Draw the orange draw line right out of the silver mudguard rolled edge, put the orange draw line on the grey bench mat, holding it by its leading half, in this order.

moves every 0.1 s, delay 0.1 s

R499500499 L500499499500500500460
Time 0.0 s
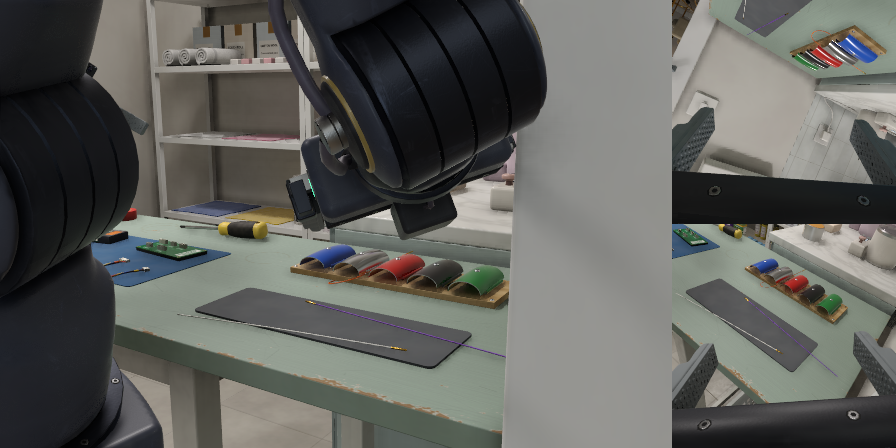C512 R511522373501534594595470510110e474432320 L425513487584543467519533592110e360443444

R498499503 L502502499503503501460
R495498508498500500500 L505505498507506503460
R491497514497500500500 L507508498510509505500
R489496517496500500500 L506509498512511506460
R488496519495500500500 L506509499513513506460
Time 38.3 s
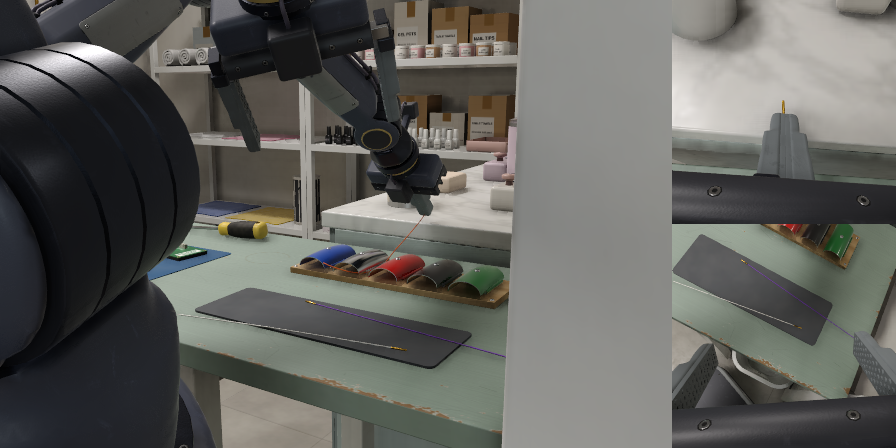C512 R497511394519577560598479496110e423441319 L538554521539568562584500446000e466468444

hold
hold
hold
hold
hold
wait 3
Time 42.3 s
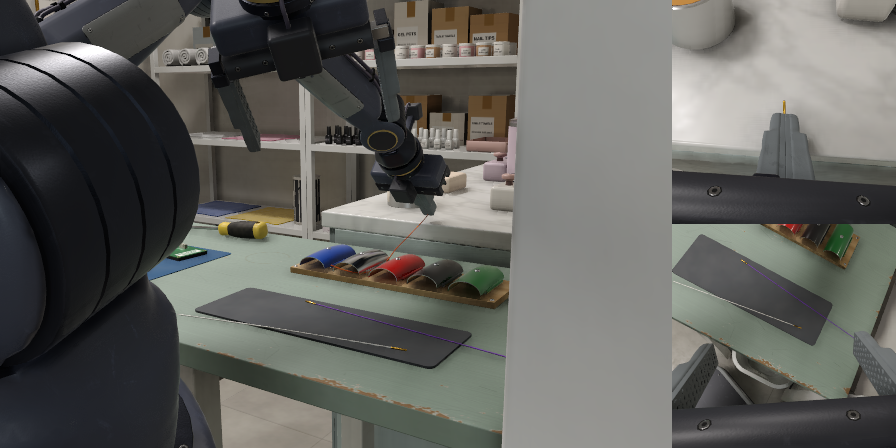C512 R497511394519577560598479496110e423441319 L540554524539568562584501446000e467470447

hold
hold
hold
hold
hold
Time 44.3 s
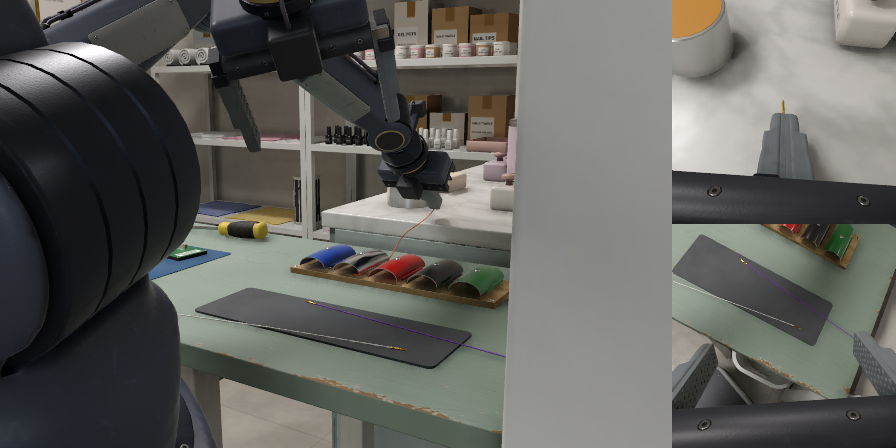C512 R497511394519577560598479496110e423441319 L543553530541564564584500446000e467474450

hold
hold
L502497503501500500500
L505496507502500499500
L507496509502500498500
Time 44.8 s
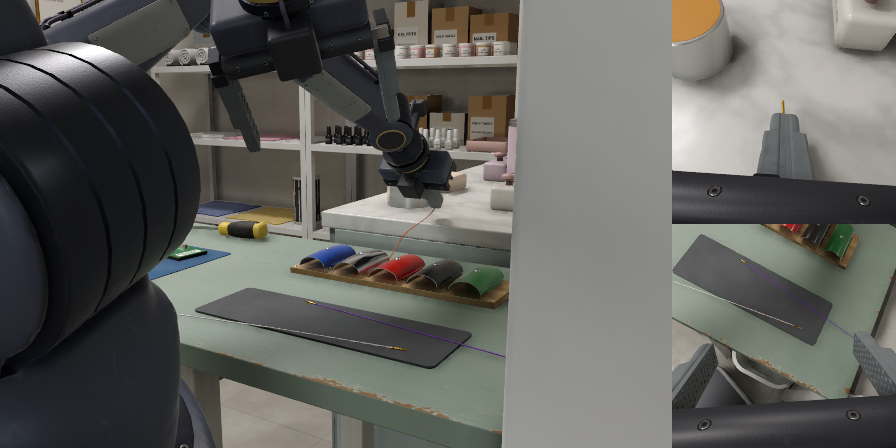C512 R497511394519577560598479496110e423441319 L544552531541564565584500446000e467475450

L507496510503500498500
L506495510
L505495509502500499500
L503497505
hold
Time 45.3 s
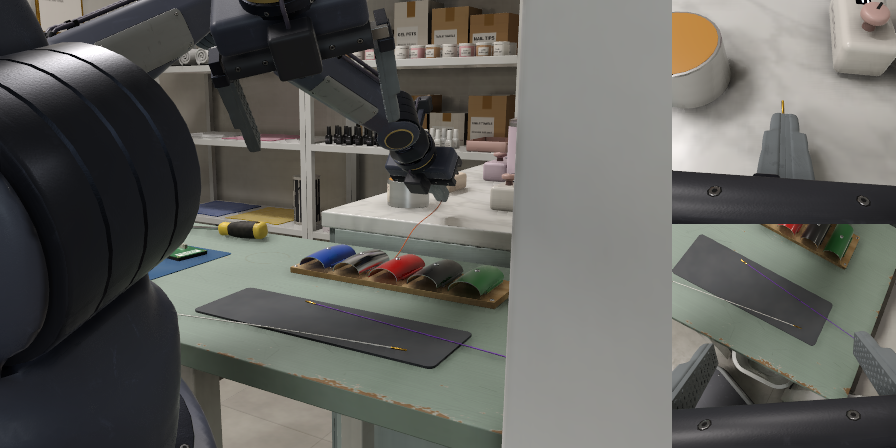C512 R497511394519577560598479496110e423441319 L547551536543561567584500446000e468479452

L500499499501500499500
L499499499
hold
L499499499500500500500
hold
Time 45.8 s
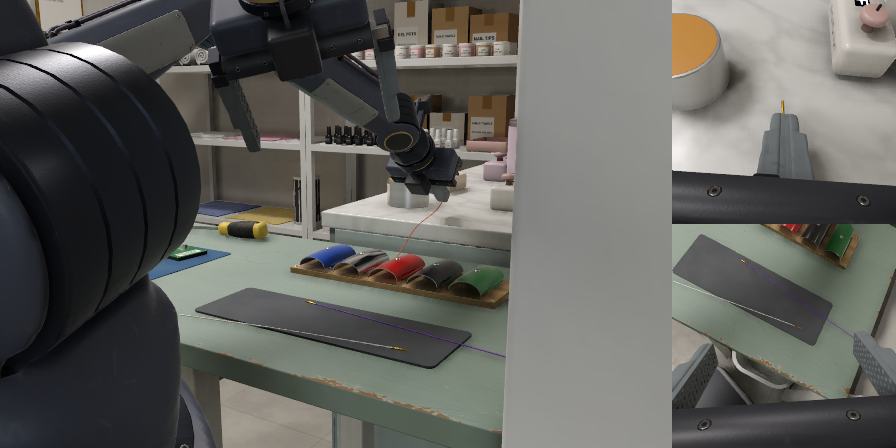C512 R497511394519577560598479496110e423441319 L547551536543560567584500446000e468480452

hold
hold
hold
hold
hold
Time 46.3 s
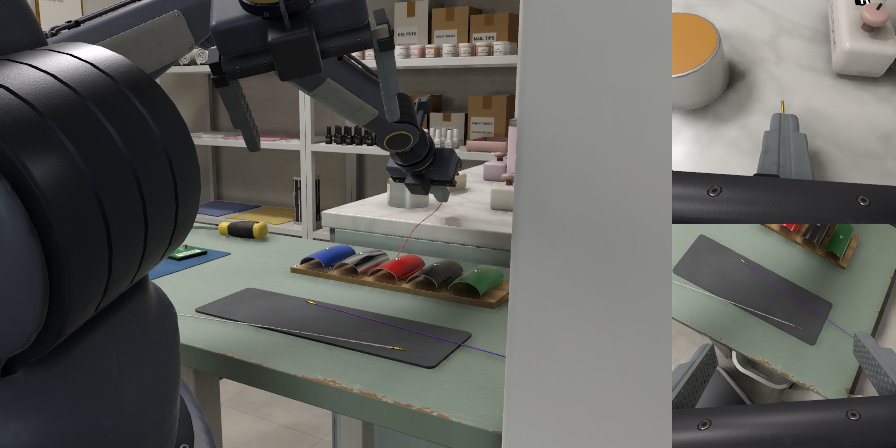C512 R497511394519577560598479496110e423441319 L547551536543560567584500446000e468479452

hold
hold
hold
hold
hold
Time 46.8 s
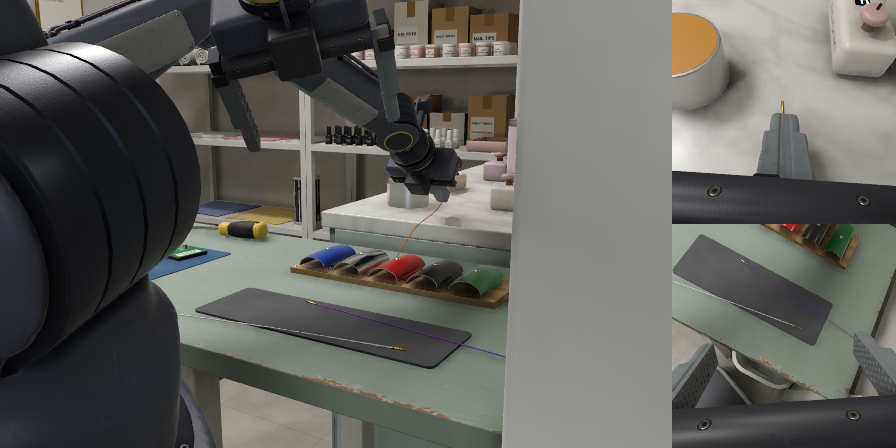C512 R497511394519577560598479496110e423441319 L547551536543560567584500446000e468479452

hold
hold
hold
hold
hold
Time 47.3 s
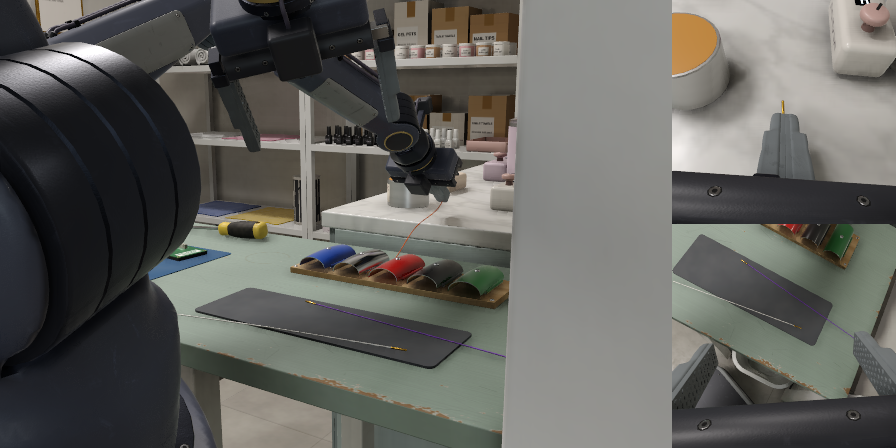C512 R497511394519577560598479496110e423441319 L547551536543560567584500446000e468479452

hold
hold
hold
hold
hold
L504496506501500500500
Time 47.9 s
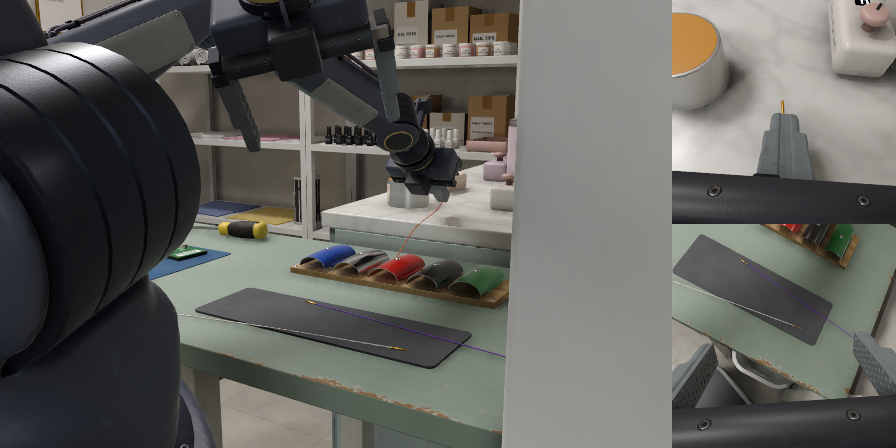C512 R497511394519577560598479496110e423441319 L547551536543560567584500446000e468479452

L509492512502500499500
L511488516502500498500
L512485517503500498500
L510480518503500498500
L509478514503500498500
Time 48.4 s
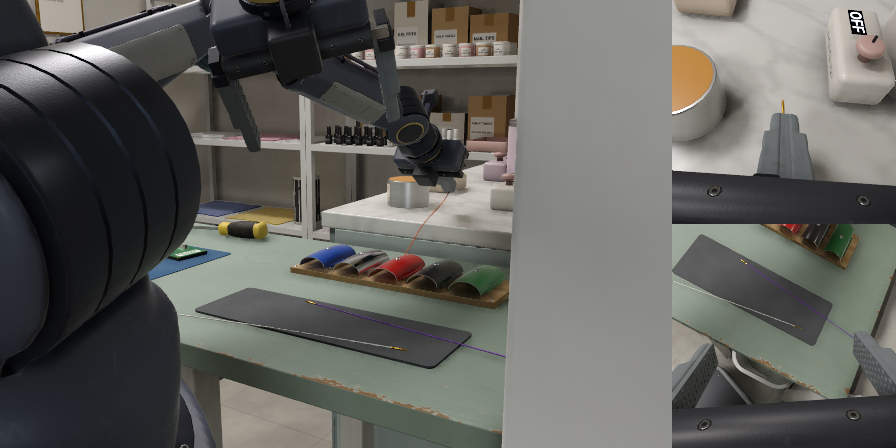C512 R497511394519577560598479496110e423441319 L552547543544557569584500446000e468486456

L507476511503500498500
L505480507503500498500
L502487503
hold
hold
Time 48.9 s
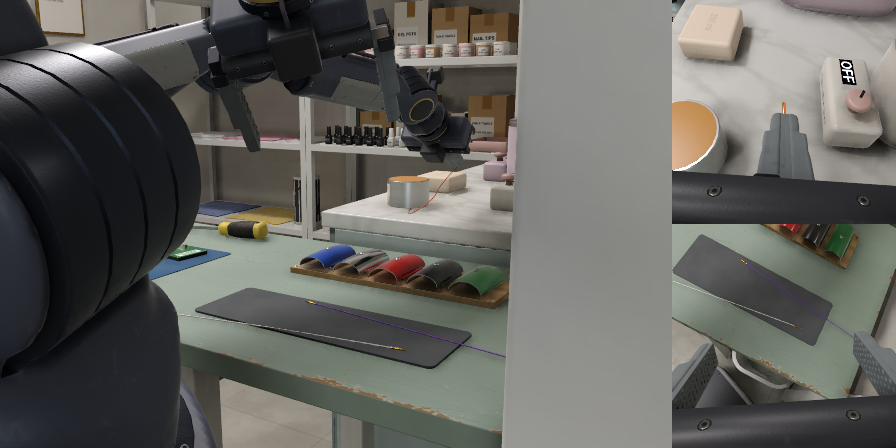C512 R497511394519577560598479496110e423441319 L555537548546553572584500446000e468491458

hold
hold
hold
hold
hold
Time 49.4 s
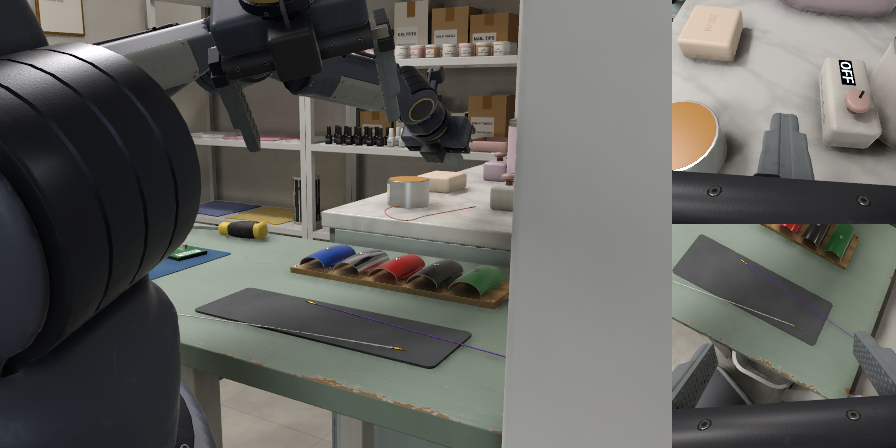C512 R497511394519577560598479496110e423441319 L555537548546553572584500446000e468491458

hold
L499499499
L498499500 B500500499
R499499500 L497498501 B500500498
R499499500500499500500 L496498501 B500500497
R499500501 L495499502500499500500 B499501496
